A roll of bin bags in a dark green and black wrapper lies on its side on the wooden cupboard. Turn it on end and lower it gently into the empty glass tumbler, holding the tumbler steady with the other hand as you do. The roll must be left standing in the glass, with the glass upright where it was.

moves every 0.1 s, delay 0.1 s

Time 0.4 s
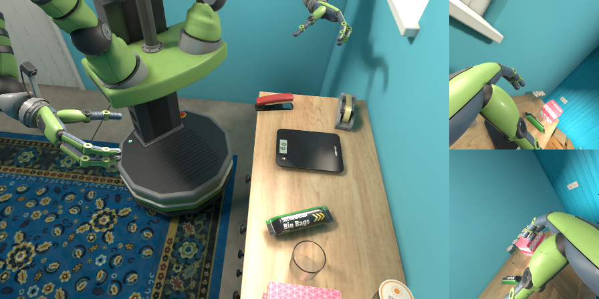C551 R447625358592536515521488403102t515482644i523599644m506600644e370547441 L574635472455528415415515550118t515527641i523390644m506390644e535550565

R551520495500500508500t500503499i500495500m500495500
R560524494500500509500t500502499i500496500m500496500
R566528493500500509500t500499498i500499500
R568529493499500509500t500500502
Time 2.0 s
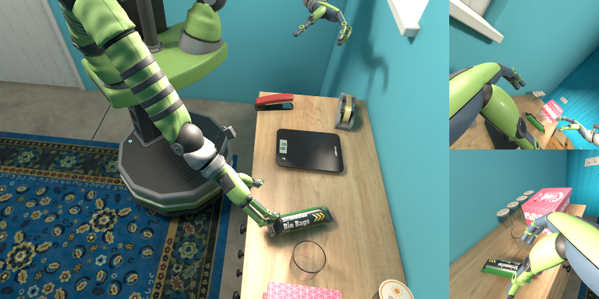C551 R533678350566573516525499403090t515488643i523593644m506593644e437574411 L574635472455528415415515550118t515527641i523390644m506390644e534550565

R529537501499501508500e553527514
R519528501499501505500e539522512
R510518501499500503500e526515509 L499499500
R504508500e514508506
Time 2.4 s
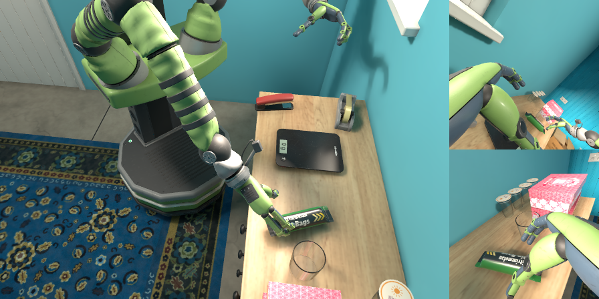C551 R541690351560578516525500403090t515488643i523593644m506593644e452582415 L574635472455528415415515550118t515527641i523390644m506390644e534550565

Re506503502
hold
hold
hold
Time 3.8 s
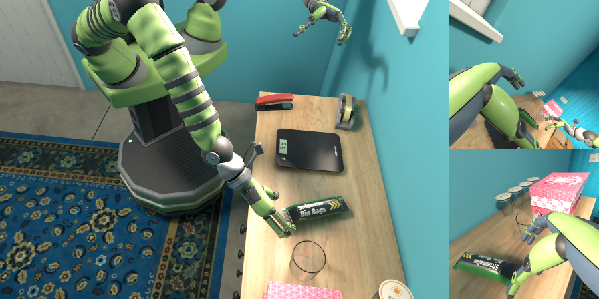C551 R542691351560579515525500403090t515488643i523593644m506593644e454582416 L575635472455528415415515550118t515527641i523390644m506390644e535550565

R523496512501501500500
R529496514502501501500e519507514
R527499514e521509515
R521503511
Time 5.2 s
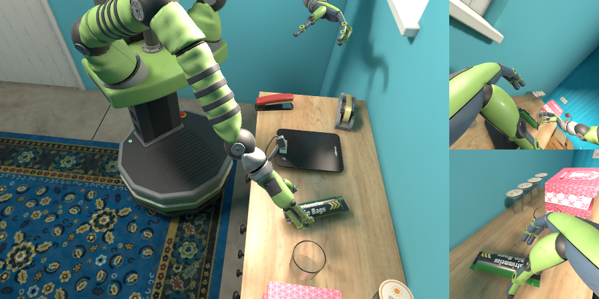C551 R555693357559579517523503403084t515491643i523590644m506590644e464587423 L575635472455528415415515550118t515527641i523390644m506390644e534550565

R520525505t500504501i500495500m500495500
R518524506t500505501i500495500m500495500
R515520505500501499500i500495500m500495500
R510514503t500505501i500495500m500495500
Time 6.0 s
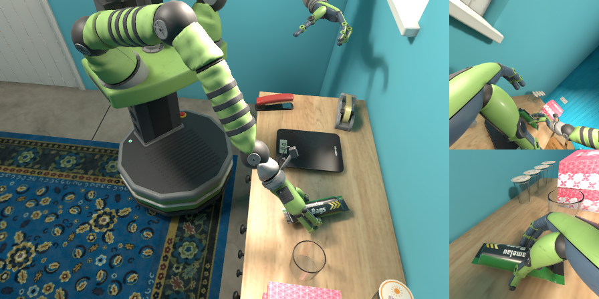C551 R564705359560579516523503403062t516501645i523578644m506578644e473599425 L575635472455528415415515550118t515527641i523390644m506390644e534550565

Rt499499500i500495500m500495500
Ri500495500m500495500
Rt500506501i500496499m500498499
Rt501525503i499488497m500495498
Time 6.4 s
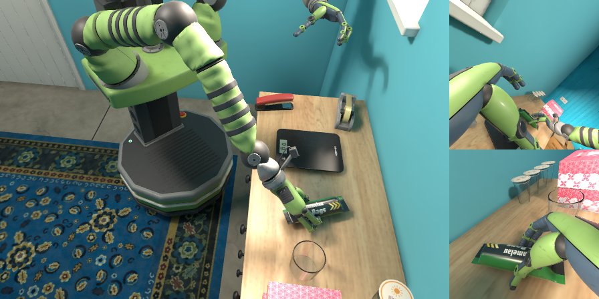C551 R564705359560579516523503403057t515501645i523573644m506573644e473599425 L575635472455528415415515550118t515527641i523390644m506390644e534550565

Rt502541502i498480494m500491497
Rt502543500i498476492m500487495
Rt501540499i497472491m500483495
Ri497471491m500481494
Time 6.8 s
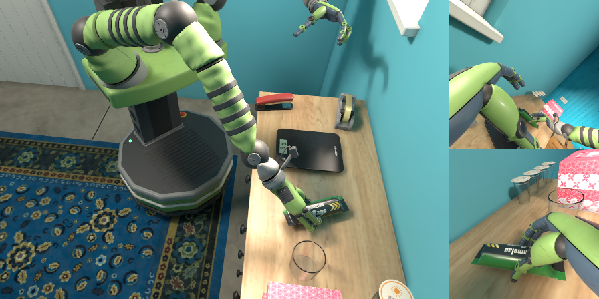C551 R564704359560579516522503403047t515513648i524574644m506575644e473599426 L575635472455528415415515550118t515527641i523390644m506390644e534550565

hold
hold
R498495501 L497501492500499500500t500496502i500505500m500505500
R498490501 L495503483500498500500t500491503i500507501m500504500
R499479500500499500500 L492507469500497501500t500499500i500501500m500502500
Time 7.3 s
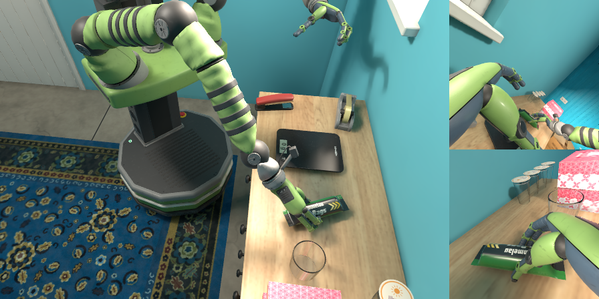C551 R564704359559579516522503403046t513513648i524573644m506575645e473598426 L574636471456528415414515549118t515525642i523392644m506392644e535550564

R500468499499498501500t505536498 L490510459501495501500t499500500i500501500m500501500
R499455496496497504500 L487513448501494501500t500502499m500501500
R498445493492495508500 L485516441501493501500
R498435488486491514500 L484518436501493501500
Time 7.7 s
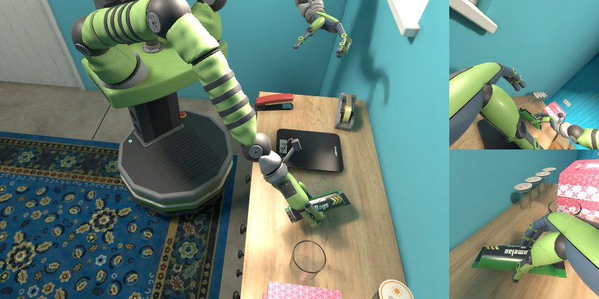C551 R564693359557581515525501403046t513512648i524573644m506575645e466589424 L572639455460527413412514545114t515523642i523395644m506394644e543554558

R497429483482488519500e464476479 L484519435502493502500
R496429476478485522500t506537498 L484520435502493502500
R494435471477484524500 L484520436502493501500
R492445467477484524500 L485521436501493501500
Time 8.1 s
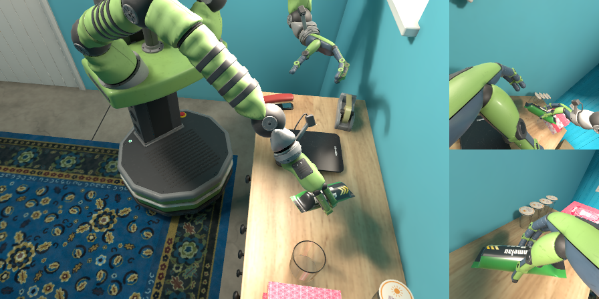C551 R563670351535594502540487409047t514512648i524573644m506575645e456583418 L567647432466528410408510538114t515523642i523395644m506394644e553561544

R491455464478485524500 L485521436501493501500
R491465464477485524500 L485522436501493501500
R491474464477485524500e513518497 L485523436501492501500
R492483466477484524500e516520499 L485524437501492501500
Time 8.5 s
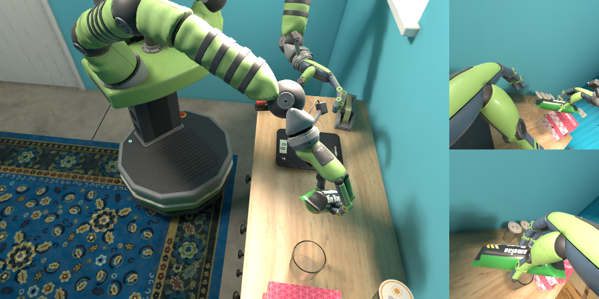C551 R558655337507597479562479424047t515512647i524573644m506575645e456587414 L563655409473529408405509531114t515523642i523395644m506394644e559570523

R492489468477484524500 L485525437501493501500
R493497473477484524500 L485525438501493502500
R494502478477485524500 L486526438501493502500
R496506485479486522500 L486527438501492502500
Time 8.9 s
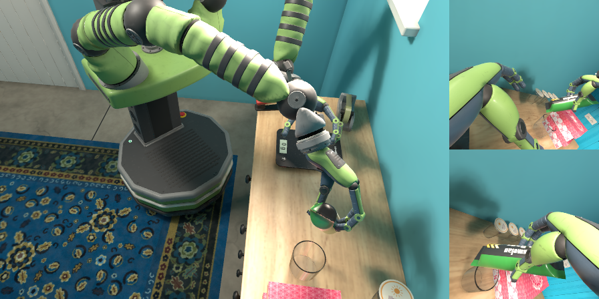C551 R555652324486587452581482444047t516512647i524574644m506575645e461593415 L558664386480529407403506523114t515523642i523395644m506394644e558582502

R498508491481488519500 L487528439501492501500
R498507496486491514500 L487529439502492501500
R498505499490493510500 L489530440502492501500
R499502501 L489531440501491502500
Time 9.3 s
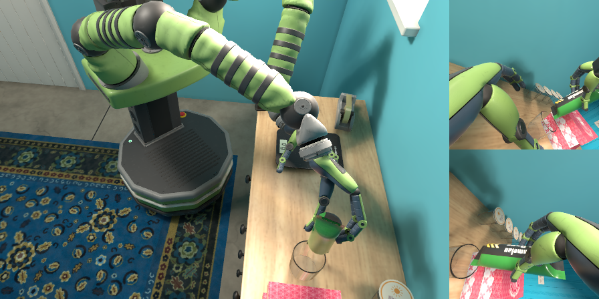C551 R554654319477570432591490459047t516512647i524574644m506575645e464594417 L554675364488531406401504514114t515523642i523395644m506394644e551596482

R499500501497498502500 L491533443501491502500
L493531449501491502500
L495528457501492501500
R499498502 L497522468501493501500
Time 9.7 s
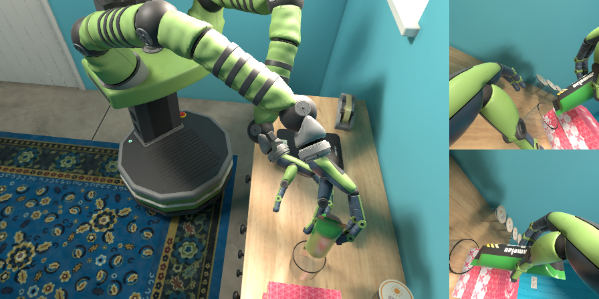C551 R554655319477567429592492462047t516512647i524574644m506575645e464594418 L552687344497532405400501504114t515523642i523395644m506394644e541612467

L499516478
L500508488500497500500
hold
hold
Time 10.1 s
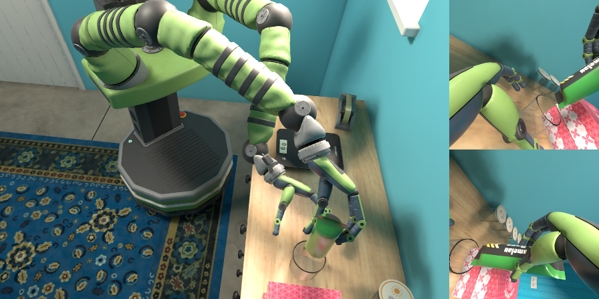C551 R554655319477567429592491462047t516512647i524574644m506575645e464594418 L552693336502533406400500498114t515523642i523395644m506394644e537619463

hold
hold
Rt503536499
L500498501
R500498503 L500497502
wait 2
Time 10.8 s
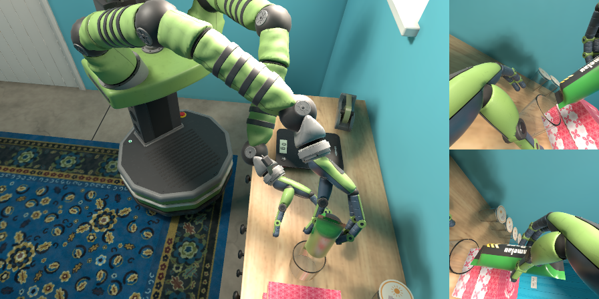C551 R554655320477567429592491462046t516513648i524574644m506575645e464594418 L552692336502533406400500498114t515523642i523395644m506394644e537619463

hold
hold
R499499502499500501500t503528500i497477493m499486495 L500504493t500493501i500504500m500505500
R499501503498500502500t502521500i497481495m499488496 L500509484
R499503504497500503500t502517501i498484496m500489497 L500513474t500493501i500504500m500505500
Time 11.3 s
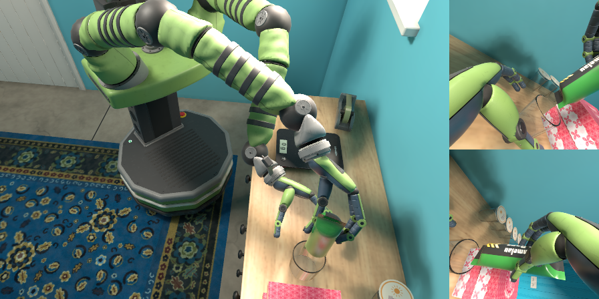C551 R554655320476566429592492462047t517512648i523574644m506575645e465594418 L552693334502533406400500498105t515518643i523398644m506398644e535621461

R498505505496500504500t501514500i498485496m500488496 L500513469t500496502i500504500m500505500
R498506504t501512501i499487497m500489497 L500511470t500496500i500504500m500505500
R498507503498501502500t500511500m500490496 L500509475499500501500t500498501i500504500m500505500
R499505502t500511501m500491497 L499505482t500500501i500505500m500505500
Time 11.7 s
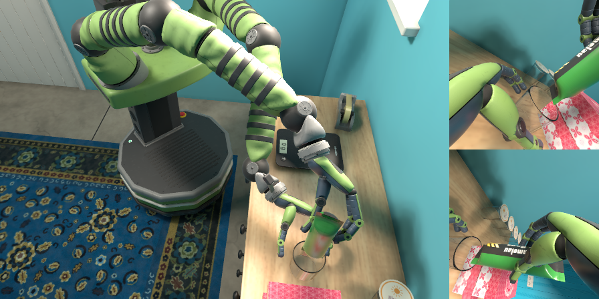C551 R553657321474562426592494462049t517510647i523574644m506574645e466594420 L552698323502533406400500498095t515513644i523402644m506404644e528633457

R499504502t499510501i499488497m500492497 L500503489t499500500i500505500m500505500
Ri499489497 L500501494t500496499i500505500m500505500
Lt500495498i500505500m500505500
Rt499510501i499490498 Lt500499500i500505500m500505500
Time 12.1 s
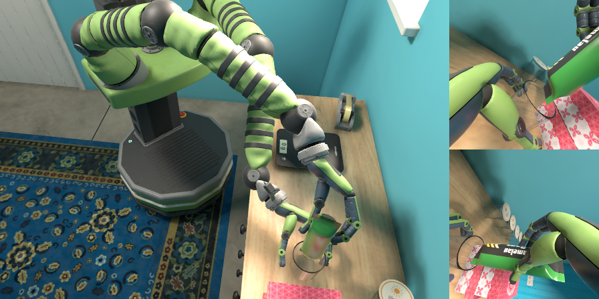C551 R553659321473562426592494461049t517509647i523573644m506574645e467595420 L552699319502533406400499498088t515512645i523409644m506409644e526638456

Lt500497498i500505500m500505500
Ri499491498m500493497 Lt500495498i500505500m500499500
Lt500499500i500501500m500501500
Lt500493504i500504500m500503500
